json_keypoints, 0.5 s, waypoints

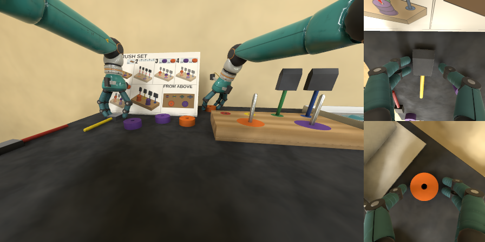R 771 -141 22, 39 25 -89, 55 -83 1, 72, tips 0 -45 146, 12 44 147, -12 44 146. L 653 261 19, -15 5 -99, -18 -98 -2, 56, tips 0 37 145, 12 -36 146, -12 -35 146. Base. Head 0 20. Camera 192 0 158, 94 0 -34, 0 -100 0
{"right": {"points": [723.9, -171.3, 128.1, 745.0, -102.4, 21.7, 796.3, -179.3, 22.2], "thumb": [0.0, -45.3, 145.6], "index": [11.5, 44.4, 146.9], "middle": [-11.5, 44.1, 146.4]}, "left": {"points": [671.0, 254.6, 137.8, 646.3, 223.3, 18.4, 660.1, 297.9, 20.1], "thumb": [0.0, 37.4, 145.0], "index": [11.5, -35.8, 146.4], "middle": [-11.5, -35.3, 146.3]}, "base": [0.0, 0.0, 0.000], "head": [0.001, 0.350]}

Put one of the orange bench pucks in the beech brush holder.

{"right": {"points": [723.9, -170.5, 129.1, 747.9, -105.7, 22.7, 793.5, -174.0, 23.1], "thumb": [0.0, -40.3, 145.6], "index": [11.5, 39.4, 146.9], "middle": [-11.5, 39.2, 146.4]}, "left": {"points": [671.1, 254.6, 137.7, 647.2, 228.1, 18.4, 659.3, 293.1, 19.9], "thumb": [0.0, 32.4, 145.0], "index": [11.5, -30.8, 146.4], "middle": [-11.5, -30.3, 146.3]}, "base": [0.0, -0.1, 0.000]}
